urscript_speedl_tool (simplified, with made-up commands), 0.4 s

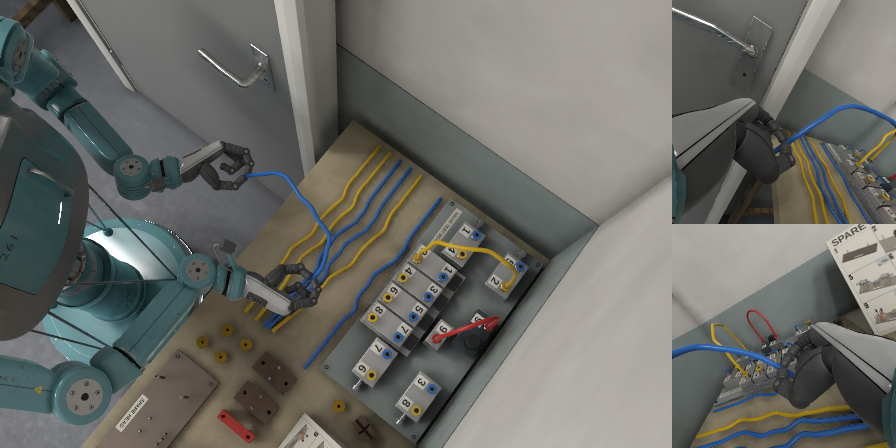R -53 1278 237, 81 34 48, 51 -1 -86, 0, tips 17 39 107, 19 55 110, 7 45 63. L -184 1275 434, 86 33 -40, -44 5 -90, 0, tips 18 -40 106, 19 -56 108, 6 -45 63. Base. Camera 1406, -1 97 26, 100 1 0

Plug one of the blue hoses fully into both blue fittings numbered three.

right: speedl(in_tool([0.000, 0.000, 0.000, 0.00, 0.00, 0.00]), a=5)
right: rq_move(255)
right: set_thumb([0.000, 0.000, 0.000])
right: set_index([0.000, 0.000, 0.000])
right: set_middle([0.000, 0.000, 0.000])
left: speedl(in_tool([0.000, 0.000, 0.000, 0.00, 0.00, 0.00]), a=5)
left: rq_move(255)
left: set_thumb([0.000, 0.000, 0.000])
left: set_index([0.000, 0.000, 0.000])
left: set_middle([0.000, 0.000, 0.000])
set_base([0.218, -0.032, -0.116])
